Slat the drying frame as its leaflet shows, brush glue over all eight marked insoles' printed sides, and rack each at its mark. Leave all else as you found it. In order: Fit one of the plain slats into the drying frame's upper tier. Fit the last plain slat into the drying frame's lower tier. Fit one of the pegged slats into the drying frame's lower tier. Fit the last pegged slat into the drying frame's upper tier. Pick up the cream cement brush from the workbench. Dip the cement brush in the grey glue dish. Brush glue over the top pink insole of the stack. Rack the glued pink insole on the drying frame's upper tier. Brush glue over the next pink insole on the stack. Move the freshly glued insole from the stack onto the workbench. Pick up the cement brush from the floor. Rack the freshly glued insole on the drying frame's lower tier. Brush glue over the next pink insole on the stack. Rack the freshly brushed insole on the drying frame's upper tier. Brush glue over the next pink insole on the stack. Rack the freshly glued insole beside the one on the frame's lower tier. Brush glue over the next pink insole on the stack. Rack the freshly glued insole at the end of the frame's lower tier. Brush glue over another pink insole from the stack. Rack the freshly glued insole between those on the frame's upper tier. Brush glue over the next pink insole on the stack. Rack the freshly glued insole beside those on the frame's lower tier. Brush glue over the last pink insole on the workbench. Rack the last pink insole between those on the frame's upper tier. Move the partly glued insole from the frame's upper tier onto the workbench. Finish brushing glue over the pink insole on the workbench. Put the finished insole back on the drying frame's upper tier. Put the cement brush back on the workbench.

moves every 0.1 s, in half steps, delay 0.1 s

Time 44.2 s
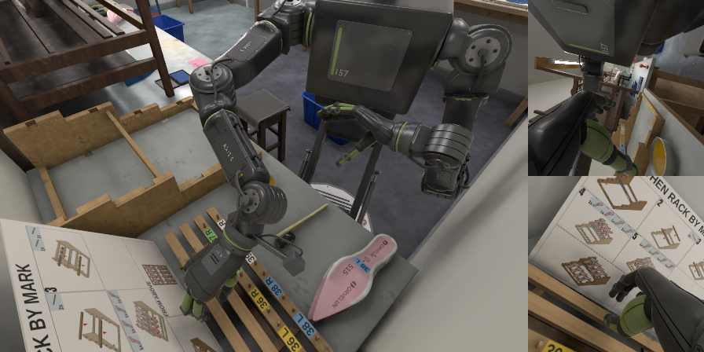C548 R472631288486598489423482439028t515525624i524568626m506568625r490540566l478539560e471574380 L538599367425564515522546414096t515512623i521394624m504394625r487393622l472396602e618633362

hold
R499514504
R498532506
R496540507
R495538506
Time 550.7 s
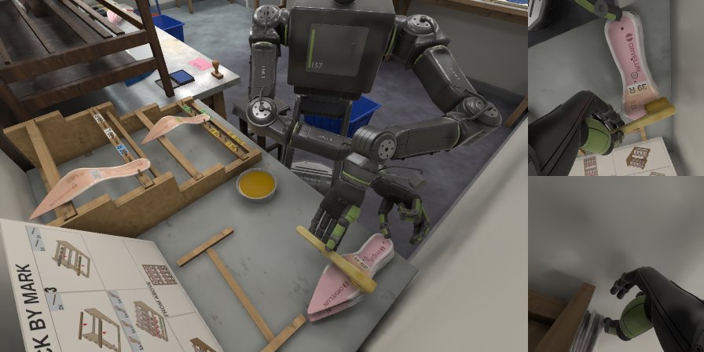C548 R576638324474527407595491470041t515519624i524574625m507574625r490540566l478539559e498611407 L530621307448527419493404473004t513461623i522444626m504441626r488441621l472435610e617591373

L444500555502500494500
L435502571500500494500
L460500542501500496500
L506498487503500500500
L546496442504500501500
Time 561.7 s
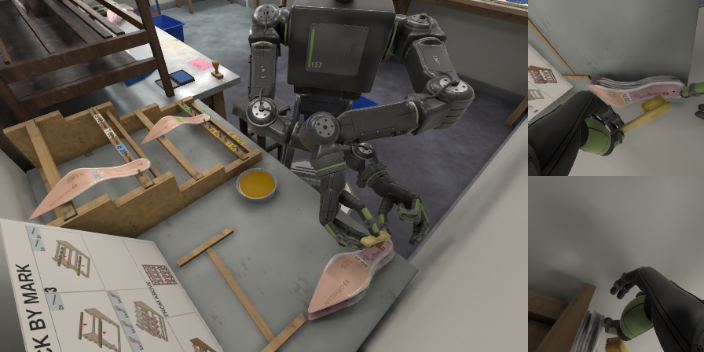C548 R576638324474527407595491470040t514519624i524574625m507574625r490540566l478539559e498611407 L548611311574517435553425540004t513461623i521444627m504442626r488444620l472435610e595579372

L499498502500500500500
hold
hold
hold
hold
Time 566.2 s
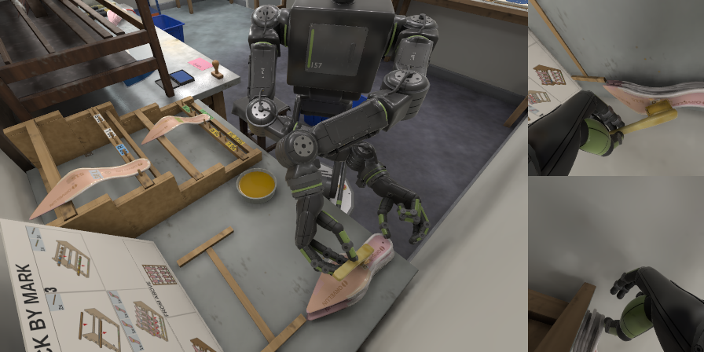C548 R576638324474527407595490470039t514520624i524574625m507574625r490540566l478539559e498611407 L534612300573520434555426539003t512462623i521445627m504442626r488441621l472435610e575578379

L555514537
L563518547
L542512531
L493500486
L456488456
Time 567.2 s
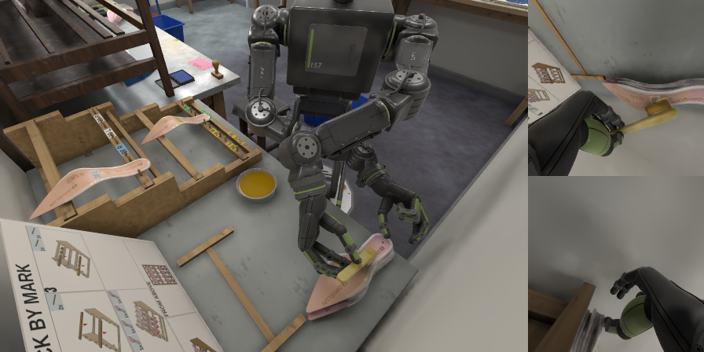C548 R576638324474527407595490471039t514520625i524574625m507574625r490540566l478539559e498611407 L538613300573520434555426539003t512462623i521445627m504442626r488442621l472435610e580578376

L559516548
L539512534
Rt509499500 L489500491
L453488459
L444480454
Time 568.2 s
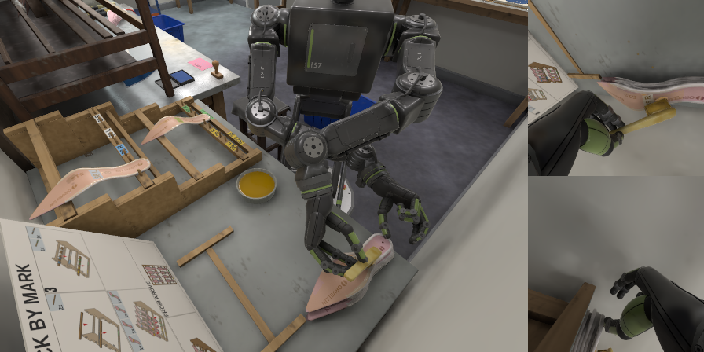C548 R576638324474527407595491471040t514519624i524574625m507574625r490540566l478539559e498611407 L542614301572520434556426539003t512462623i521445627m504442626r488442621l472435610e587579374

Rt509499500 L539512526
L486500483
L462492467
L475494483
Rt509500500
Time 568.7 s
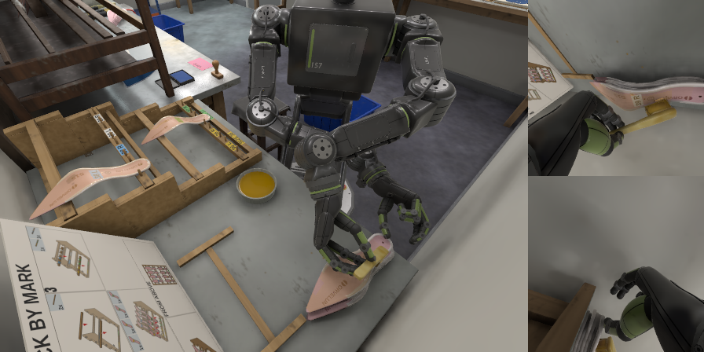C548 R576638324474527407595490470040t514520624i524574625m507574625r490540566l478539559e498611407 L543615300573520434555426539004t512462623i521445627m504442626r488442621l472435610e586579374

hold
hold
hold
hold
L480488483
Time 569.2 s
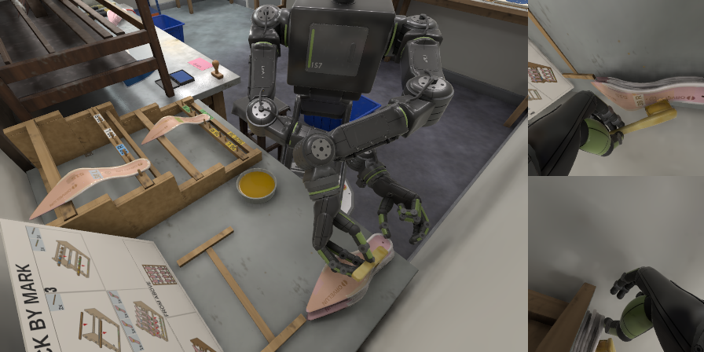C548 R576638324474527407595491470040t514519624i524574625m507574625r490540566l478539559e498611407 L543615300572520434555426539003t512462623i521445627m504442626r488442621l472435610e586579374

Rt509500501 L464478466
L470482477499500502500
L506498508
L536508532
L556516546
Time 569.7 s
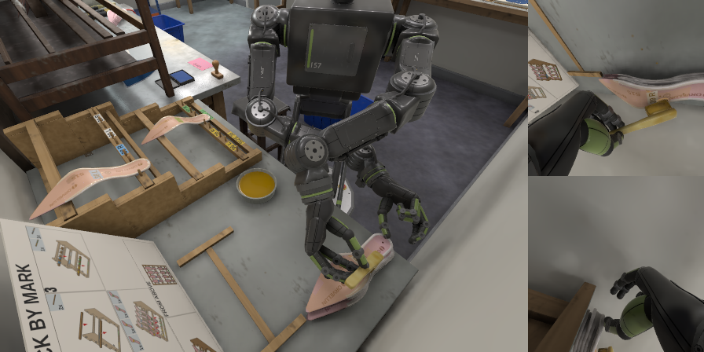C548 R576638324474527407595490471039t514520624i524574625m507574625r490540566l478539559e498611407 L541614298572520434556427539003t512462623i521445627m504442626r488442621l472435610e584578375

L557516550
L521508518
L471496475
L446486458
L448478460
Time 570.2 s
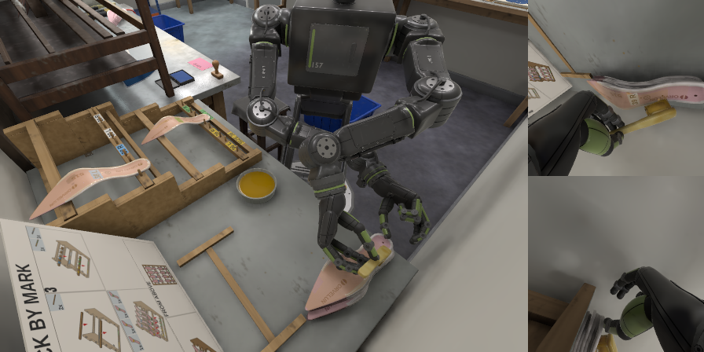C548 R576638324474527407595491470040t514519625i524574625m507574625r490540566l478539559e498611407 L542615299573520434556426539003t512462623i521445627m504442626r488442621l472435610e584579375

L461472469
L485460490
L505450507
L509442508500504500500
Rt509498500 L501436508504508495500
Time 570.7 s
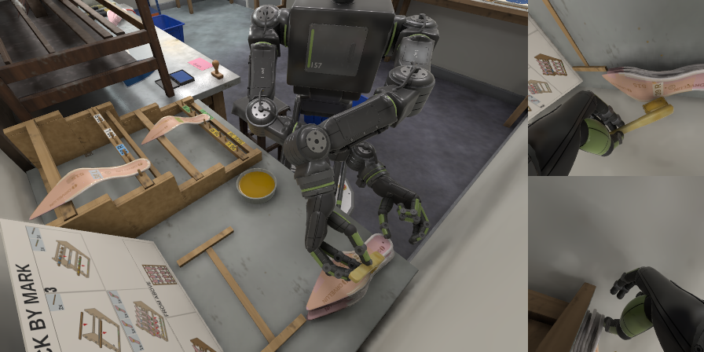C548 R576638324474527407595491470040t514520625i524574625m507574625r490540566l478539559e498611407 L539604296572520434556426538004t513462623i521444627m504442626r488443621l472435610e578573377

L491434513508516488500
L486436519510524482500
L486446519510526479500
Rt509499500 L489456519510526479500
L487464518511526481500
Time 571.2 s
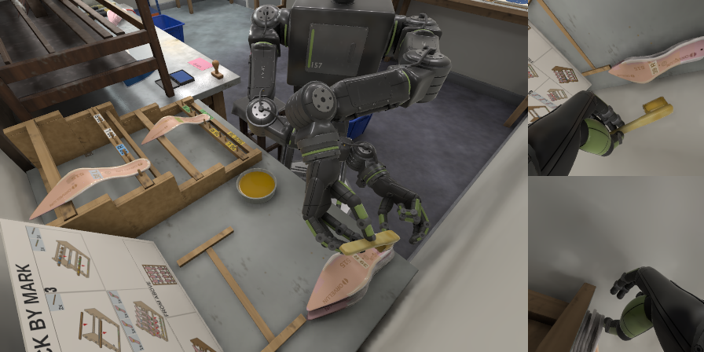C548 R576638324474527407595491470040t514519624i524574625m507574625r490540566l478539559e498611407 L535589299560516422549415520004t513462623i521444627m504442626r488443621l472435610e580565377

L486464519513526479500
L484462521513528479500
L486462519511528481500
L487464518511526481500
L487462518513526479500
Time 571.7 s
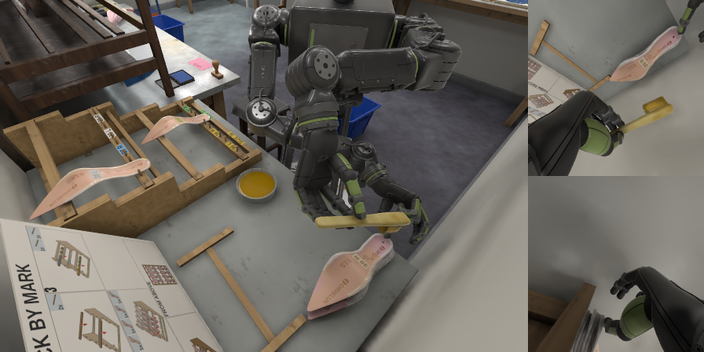C548 R576638324474527407595491470040t514519624i524574625m507574625r490540566l478539559e498611407 L530579304541516410534406499004t513462623i521444627m504442626r488443621l472435610e581559378

L486462519513528479500
L486462519511528481500
L486462519511526481500
L487460518510526479500
L487462518510526479500
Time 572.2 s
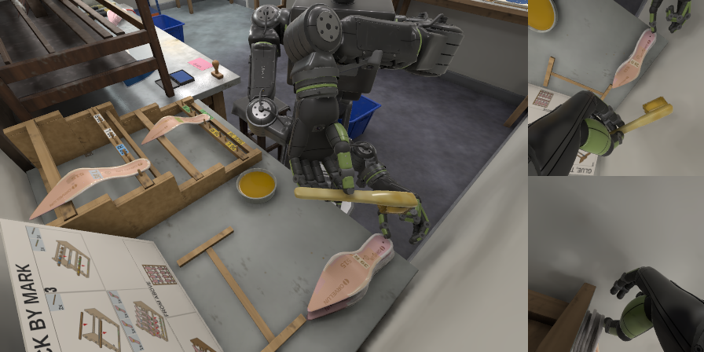C548 R576638324474527407595491470040t514519624i524574625m507574625r490540566l478539559e498611407 L525569308521521405512402482004t513462623i521444627m504442626r488443621l472435610e579552380

L487462518511528481500
L486462517513528479500
L487462515511526481500
L486464517510524482500
L490470515509522484500
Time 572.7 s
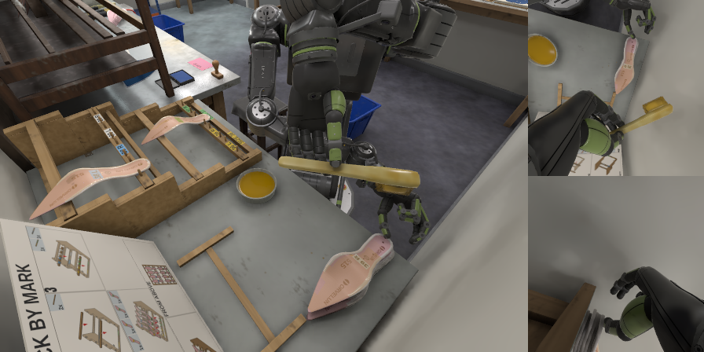C548 R576638324474527407595491470040t514519624i524574625m507574625r490540566l478539559e498611407 L521560312502530405488405470004t513462623i521444627m504442626r488443620l472435610e574546385

L494478510505516488500
Rt509499501 L496486507504508493500
L499490504502504494500
L497492503500504497500
L500496503500502500500
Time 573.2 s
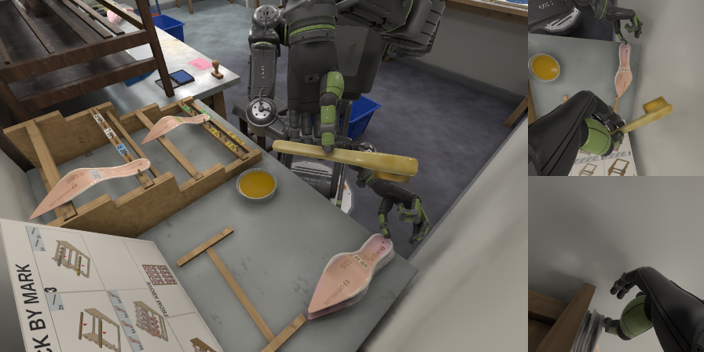C548 R576638324474527407595491470040t514520625i524574625m507574625r490540566l478539559e498611407 L519556314496533406478408468004t513462623i521444627m504442626r488443620l472435610e570544389

hold
hold
hold
hold
Rt509498500
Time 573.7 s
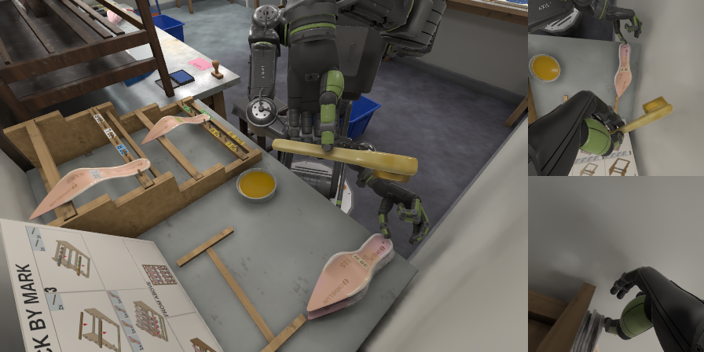C548 R576638324474527407595491470040t514520625i524574625m507574625r490540566l478539559e498611407 L519556314495533406479408468004t513462623i521444627m504442626r488443620l472435610e570544388

hold
hold
hold
hold
hold
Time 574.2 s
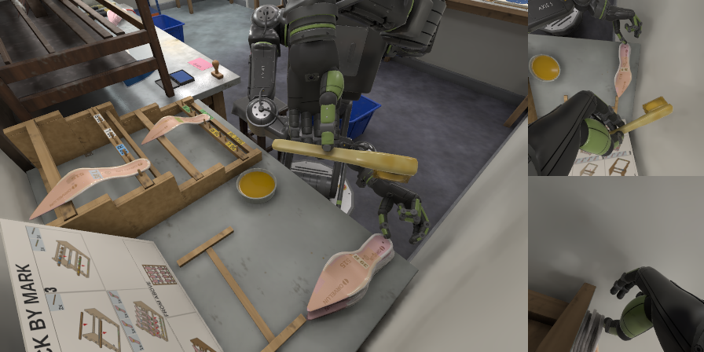C548 R576638324474527407595491471040t514519624i524574625m507574625r490540566l478539559e498611407 L519556314496533406479408468004t513462623i521444627m504442626r488443620l472435610e570544388

hold
hold
hold
hold
hold
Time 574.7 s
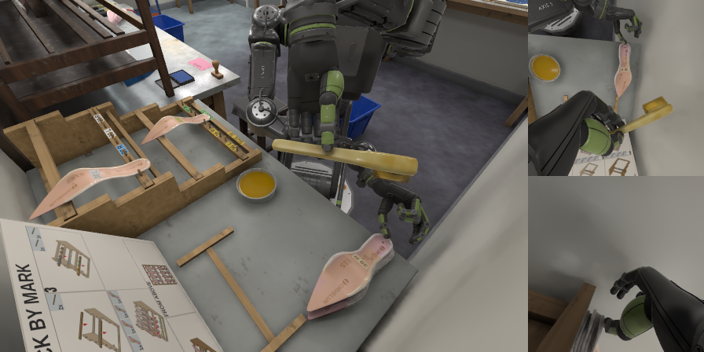C548 R576638324474527407595491471040t514519624i524574625m507574625r490540566l478539559e498611407 L519556314496533406479408468004t513462623i521444627m504442626r488443620l472435610e570544388

hold
hold
hold
Rt509499500
hold
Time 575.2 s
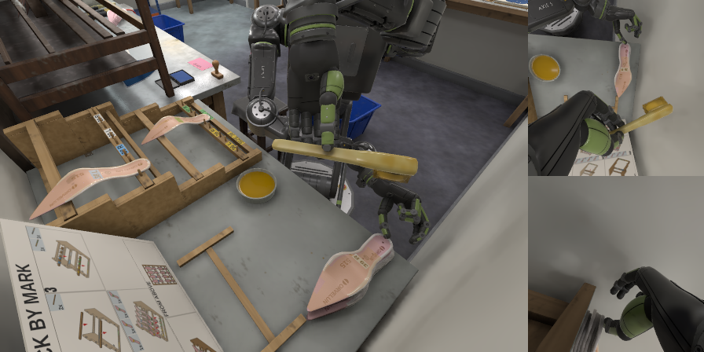C548 R576638324474527407595491471040t514519624i524574625m507574625r490540566l478539559e498611407 L519556314496533406479408468004t513462623i521444627m504442626r488443620l472435610e570544388

hold
hold
hold
hold
hold
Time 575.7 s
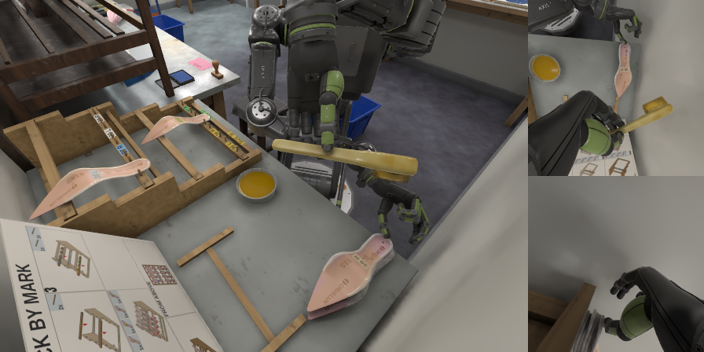C548 R576638324474527407595491470040t514519624i524574625m507574625r490540566l478539559e498611407 L519556314496533406479408468004t513462623i521444627m504442626r488443620l472435610e570544388

hold
hold
hold
hold
hold
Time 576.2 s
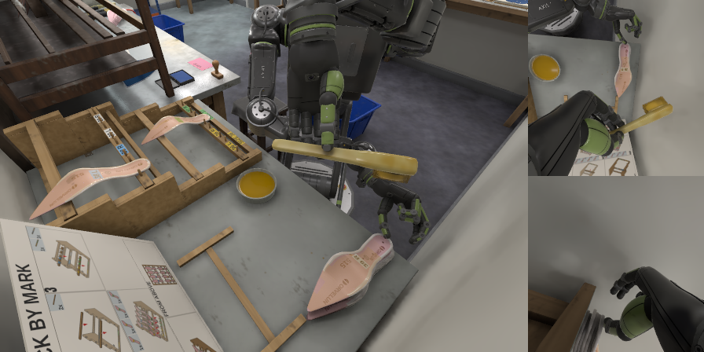C548 R576638324474527407595491470040t514519624i524574625m507574625r490540566l478539559e498611407 L519556314496533406479408468004t513462623i521444627m504442626r488443620l472435610e570544388

hold
hold
hold
hold
L503514503497504503500e531500479
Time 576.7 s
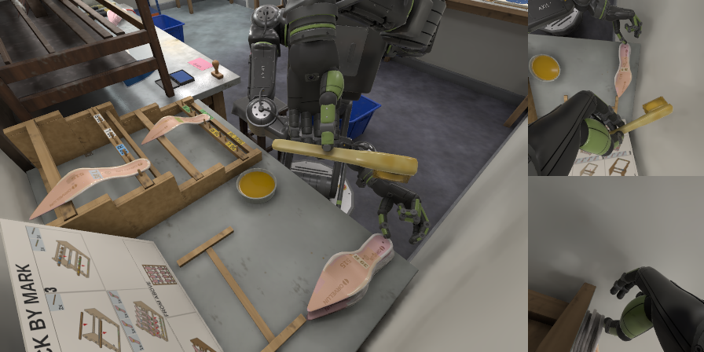C548 R576638324474527407595491470040t514519624i524574625m507574625r490540566l478539559e498611407 L519556314496533406479408468004t513462623i521444627m504442626r488443620l472435610e570544388

L507532504496510507500e567506460
Rt509499501 L514554505495516512500e589520447
L515568508494520513500
L516580509493522518500
L515590510491526519500
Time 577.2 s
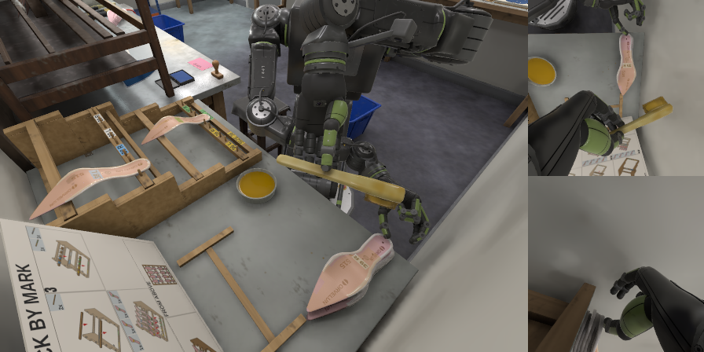C548 R576638324474527407595491471040t514519625i524574625m507574625r490540566l478539559e498611407 L521572315478526406485404477004t513462623i521444627m504442626r488443620l472435610e594551376

L515596510490528521500e596580467
L515594510490528521500
L516596509490526521500
L518598510491526519500
L518598516492520515500
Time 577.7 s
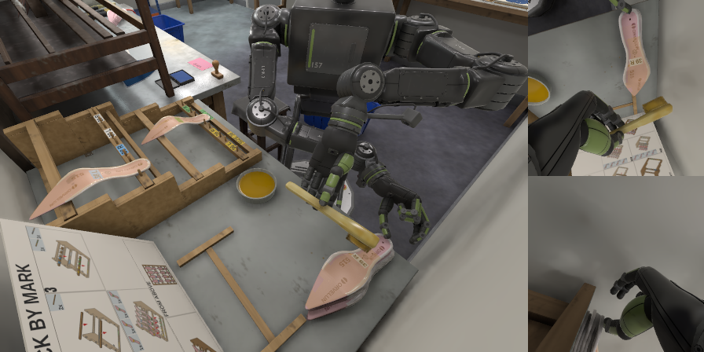C548 R576638324474527407595491471040t514519625i524574625m507574625r490540566l478539559e498611407 L524598317451511414499401488004t513462623i521444627m504442626r488443620l472435610e618572371

L520598517495512509500
Rt510500500 L517584517497506503500
L514560515
L506544511
L499540507e499514502
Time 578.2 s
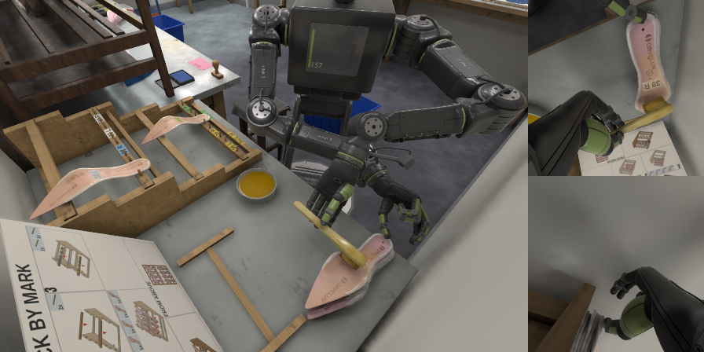C548 R576638324474527407595491470040t514519625i524574625m507574625r490540566l478539559e498611407 L528619321445507417502401490004t513462623i521444627m504442626r488443620l472435610e625585373

Rt509500499 L492528509e494510500
L488512514
L483502517500500497500
L483500517498500496500
L488498505502500494500
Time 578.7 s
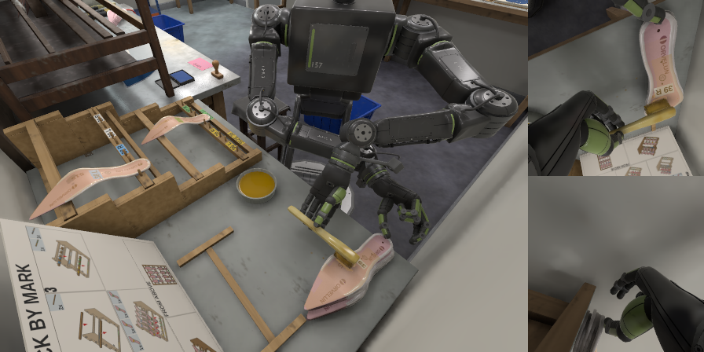C548 R576638324474527407595491470040t514519624i524574625m507574625r490540566l478539559e498611407 L525623324445507417501400491003t512462623i521445627m504442626r488442621l472435610e622587373

L492494491509500492500
Rt510500501 L496492478515500492500
L497494476515500492500
L489492485512500492500
L479496500512500489500
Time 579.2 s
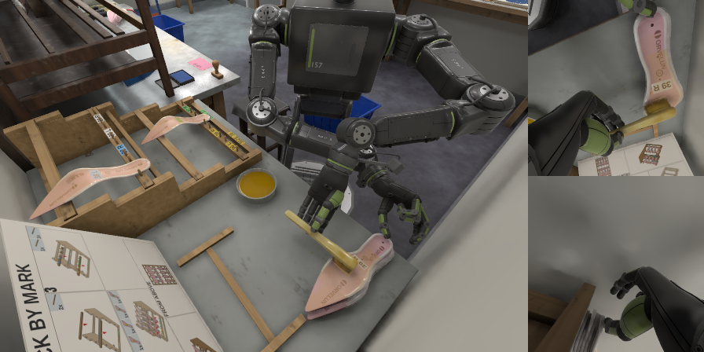C548 R576638324474527407595491470040t514519624i524574625m507574625r490540566l478539559e498611407 L524622320447521418493402480003t512462623i521445627m504442626r488442621l472435610e617583371

Rt510501500 L471498509511500488500
L470498511511500488500
L482498503508500491500
L498498490505500497500
L510498482
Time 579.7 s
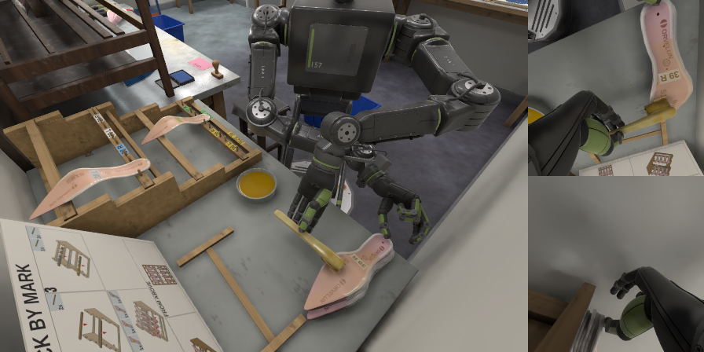C548 R576638324474527407595491470040t514520624i524574625m507574625r490540566l478539559e498611407 L519623320449532420484405472003t512462623i521445627m504442626r488442621l472435610e608580371

L514498481503500500500
L505498491
Rt510500501 L493498508
L486498517
L483500520498500499500
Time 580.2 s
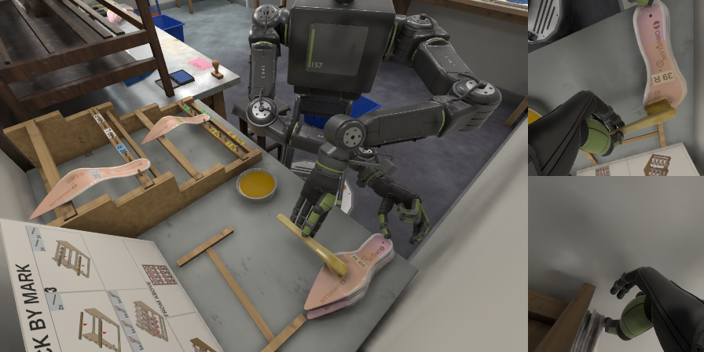C548 R576638324474527407595491470040t514520625i524574625m507574625r490540566l478539559e498611407 L519623319449533420484406471003t512462623i521445627m504442626r488442621l472435610e608580371

L487500515
hold
Rt510499500
hold
hold
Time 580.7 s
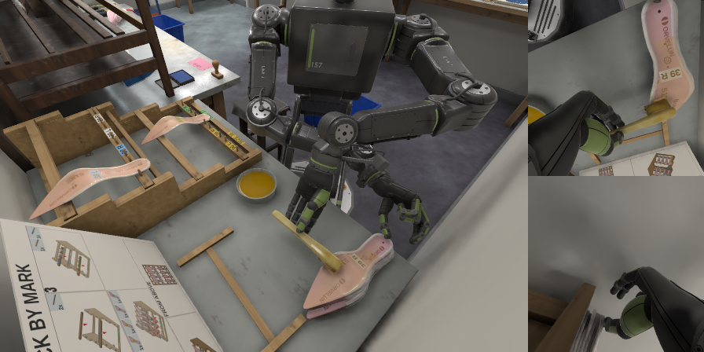C548 R576638324474527407595491470040t514520625i524574625m507574625r490540566l478539559e498611407 L517623321449533420484405472003t512462623i521445627m504442626r488442621l472435610e607580371

Rt509499499 L505498494
L510498485502500501500
L513496482e508496499
L512496486503498503500e508492499
L501498498502498501500
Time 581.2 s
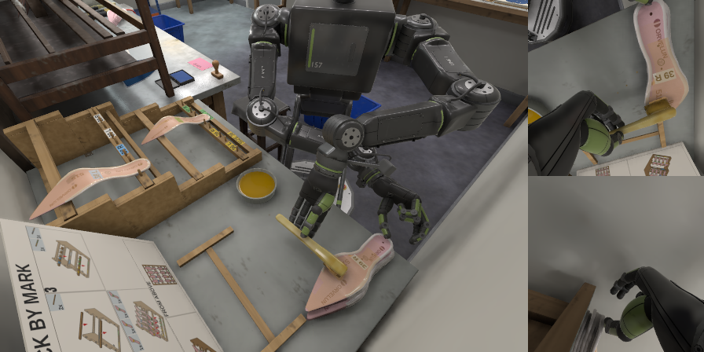C548 R576638324474527407595491470040t514519624i524574625m507574625r490540566l478539559e498611407 L520622317449533420485406470003t512462623i521445627m504442626r488442621l472435610e608579371

L491500511501500498500
Rt510499501 L484500518500502497500
L486500517
L496500505
L509498489
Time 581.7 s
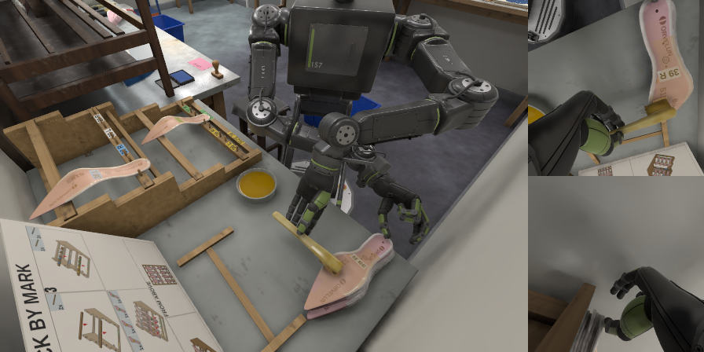C548 R576638324474527407595491470040t514520624i524574625m507574625r490540566l478539559e498611407 L517623320449534421483406471003t512462623i521445627m504442626r488442621l472435610e606579371

L516496482502498501500
L516492482
L509480487502500501500
L501468487
L484482476500500503500
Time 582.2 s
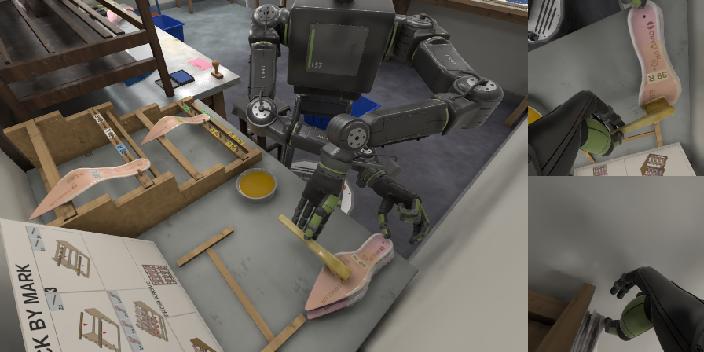C548 R576638324474527407595491470040t514519624i524574625m507574625r490540566l478539559e498611407 L521619315450534421484406469004t513462623i521444627m504442626r488443621l472435610e608577371

L469506462
L462520459
L465522461500500503500
L477530480
L490534502
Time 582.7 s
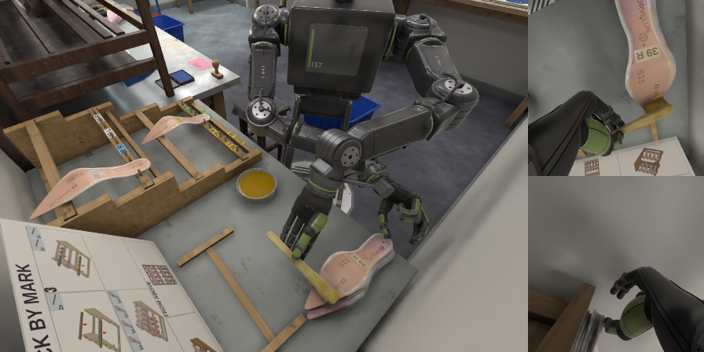C548 R576638324474527407595491470040t514520624i524574625m507574625r490540566l478539559e498611407 L512624305449534421486406469004t513462623i521444627m504442626r488443621l472435610e596581372

L492522515
L490508518
L487500518
L487500515
L497498503
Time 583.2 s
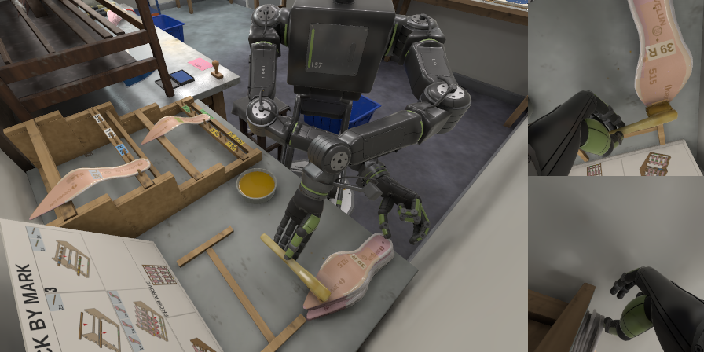C548 R576638324474527407595491471040t514519624i524574625m507574625r490540566l478539559e498611407 L510628309449533421486406469003t512462623i521445627m504442626r488441621l472435610e595583372

L508498491
L513500485
L512500486
L503500497
L492498509
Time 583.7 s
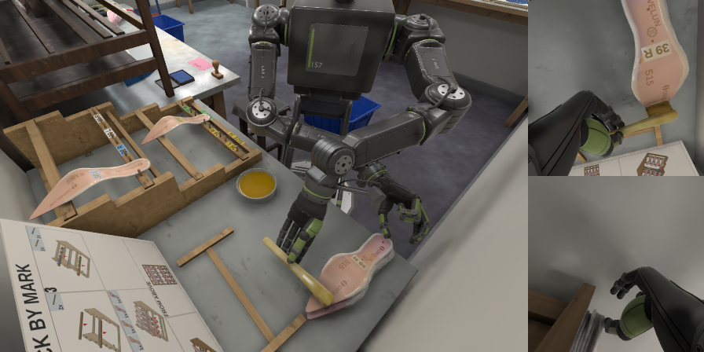C548 R576638324474527407595491470040t514519624i524574625m507574625r490540566l478539559e498611407 L512628306449533421486406469003t512462623i521445627m504442626r488441621l472435610e596583372

L486498517
L487498515
L496500505
L507500492
L513498485499498502500
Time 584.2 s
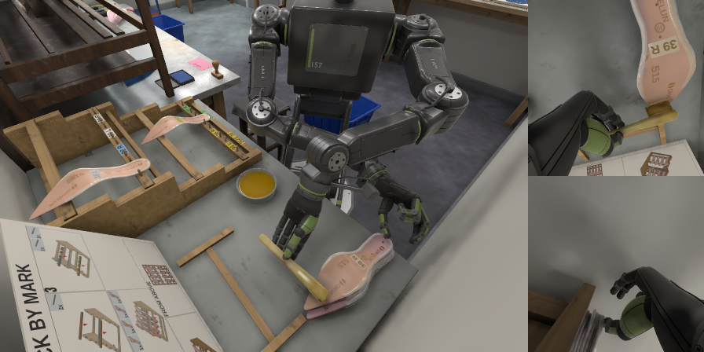C548 R576638324474527407595491471040t514519624i524574625m507574625r490540566l478539559e498611407 L510628308449533421486406469003t512462623i521445627m504442626r488441621l472435610e595583372

L513498485
L508500491500500500500
hold
hold
hold
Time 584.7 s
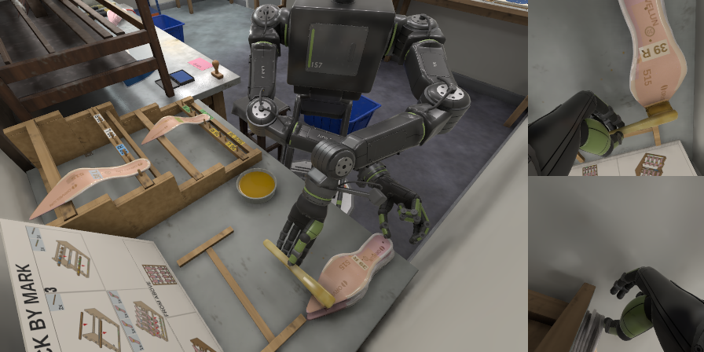C548 R576638324474527407595491470040t514519624i524574625m507574625r490540566l478539559e498611407 L512628306449533420486406470003t512462623i521446627m504442626r488441621l472435610e596583372

L493498508
L488498514
Rt510500500 L486498517
L487498515
L497498503
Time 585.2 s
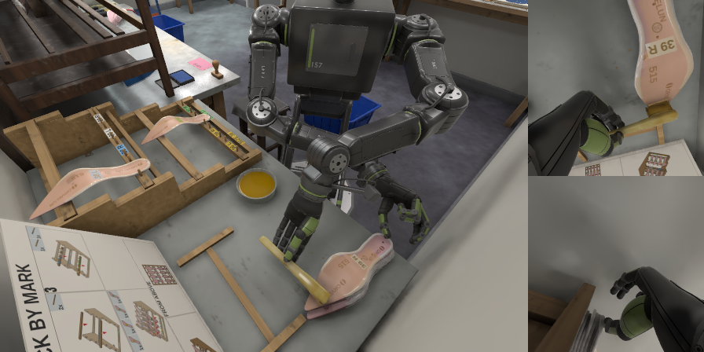C548 R576638324474527407595491470040t514520624i524574625m507574625r490540566l478539559e498611407 L509628308449533420486406470003t512462623i521445627m504442626r488441621l472435610e594583373

L509498489
L516498485
L515496486
L510476485
L508454488499498502500
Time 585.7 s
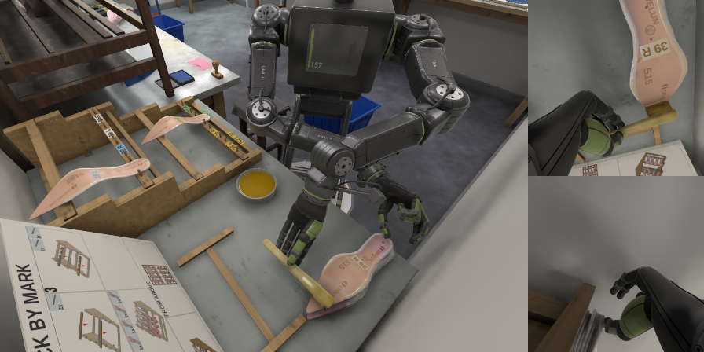C548 R576638324474527407595491470040t514519624i524574625m507574625r490540566l478539559e498611407 L512626305449533421486406470003t512462623i521445627m504442626r488442621l472435610e595582372

L511452496499490504500
L514466505498482509500
L518472507495474512500
Rt509499501 L519476509495470512500
L520480507495466514500
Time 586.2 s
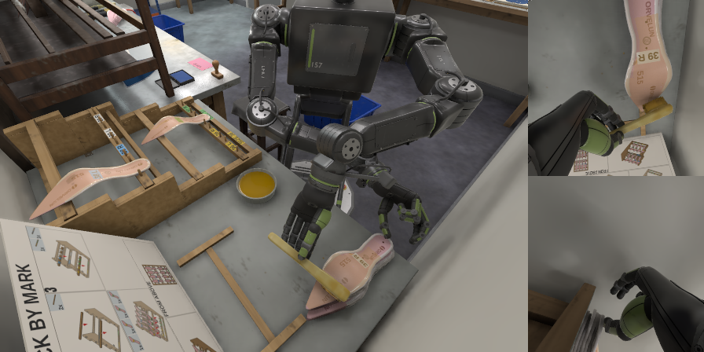C548 R576638324474527407595491470040t514520624i524574625m507574625r490540566l478539559e498611407 L517617305462527411500404471004t513462623i521444627m504442626r488443621l472435610e600578371

L520484507495466514500
L519490509495466514500
L518492507495466514500
L519494506495466514500
L519492506494468513500
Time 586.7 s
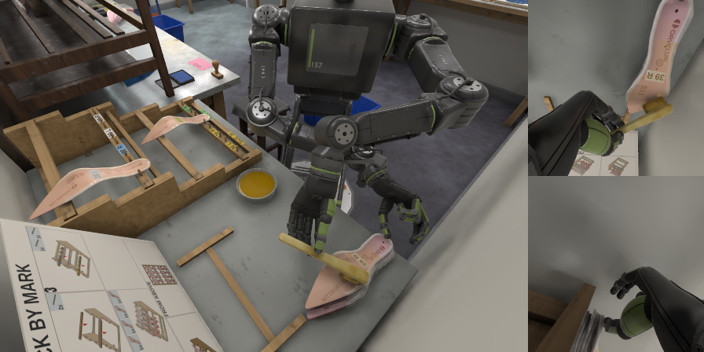C548 R576638324474527407595491470040t514520625i524574625m507574625r490540566l478539559e498611407 L523614306489519402522405479004t513462623i521444627m504442626r488443621l472435610e601579371

Rt509498500 L518494507494466513500
L516494506495466514500
L516494506495466514500
L516492506495468514500
L516492506495468514500e486496501
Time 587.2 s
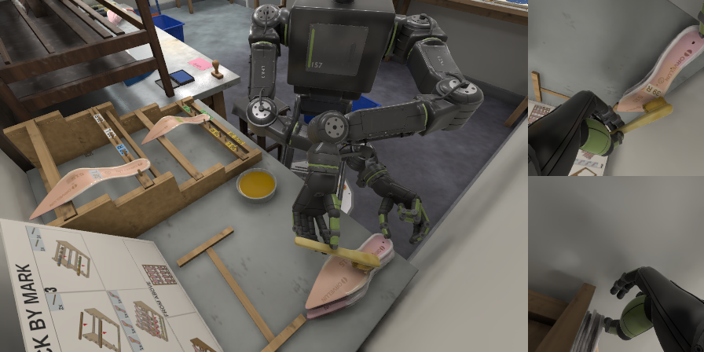C548 R576638324474527407595491470040t514519624i524574625m507574625r490540566l478539559e498611407 L529612307517514403540408494004t513462623i521444627m504442626r488443621l472435610e599580372

Rt509498500 L519490506495466514500
L520490504495466514500
L517494504495468514500
L516492503494466513500
L517490504494466513500
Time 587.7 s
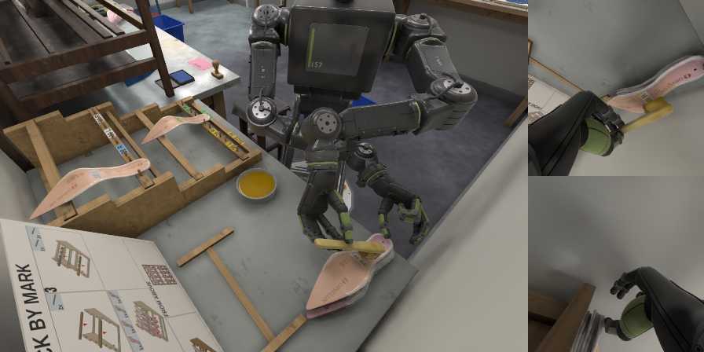C548 R576638324474527407595491470040t514519624i524574625m507574625r490540566l478539559e498611407 L535610308545514412552415513004t513462623i521444627m504442626r488443621l472435610e596580372

Rt509499500 L519492503495468514500
L519494503495468514500e487492502
L520498504495466514500e487484502
L521502503497468513500
L519506503496476510500
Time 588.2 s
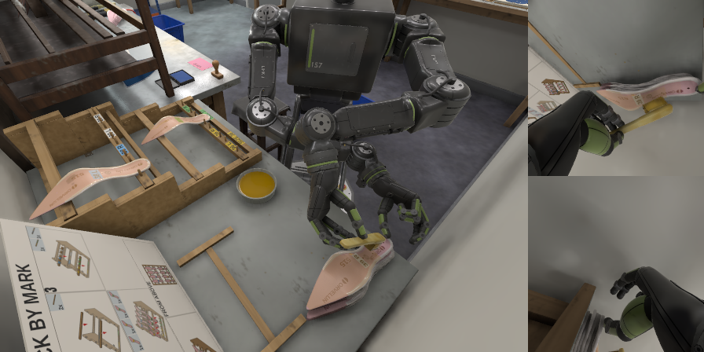C548 R576638324474527407595491470040t514519624i524574625m507574625r490540566l478539559e498611407 L542610309568519429556424533004t513462623i521444627m504442626r488443621l472435610e593578373

L513506503496482507500
hold
Rt509499501
hold
hold
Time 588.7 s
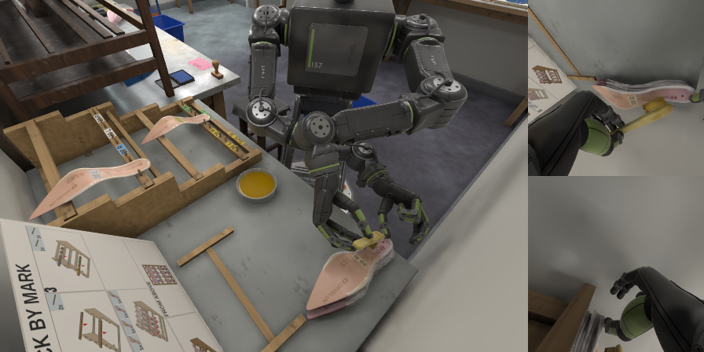C548 R576638324474527407595491470040t514519624i524574625m507574625r490540566l478539559e498611407 L544611310572520434556427539004t513462623i521444627m504442626r488443621l472435610e592579373

hold
hold
hold
L514510512500500506500
L523522520501500508500
